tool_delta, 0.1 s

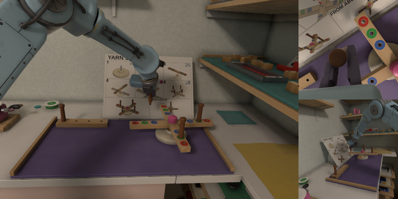R 28 271 737, 18 81 55, 96 -1 -29, 15. Camera 418, 2 38 93, 100 -5 0

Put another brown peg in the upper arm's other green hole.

R513540514496499505491
